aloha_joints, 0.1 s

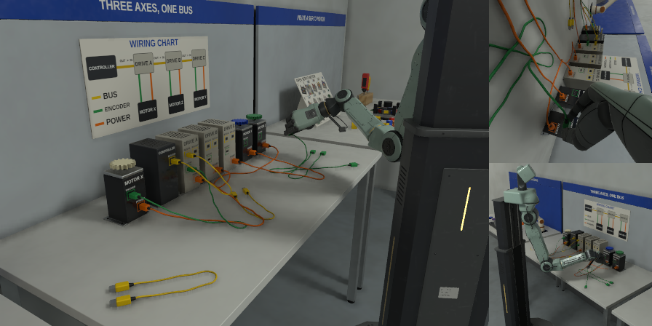R joints -24 10 101 50 -72 -121, 552 383 119, 66 50 -56, -60 80 0, 6, tips 19 39 148, 22 73 150, 9 54 76, -14 52 68. Torso joints 674. Base. Camera -1031 438 521, 94 8 -32, 9 -100 0
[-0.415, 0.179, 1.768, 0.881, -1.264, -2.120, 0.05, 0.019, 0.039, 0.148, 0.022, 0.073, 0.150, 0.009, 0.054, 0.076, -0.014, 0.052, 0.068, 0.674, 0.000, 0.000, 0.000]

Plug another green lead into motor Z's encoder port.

[-0.413, 0.314, 1.565, 0.998, -1.392, -2.292, 0.00, 0.021, 0.055, 0.143, 0.024, 0.057, 0.145, 0.009, 0.054, 0.075, -0.014, 0.052, 0.068, 0.674, 0.000, 0.000, 0.000]
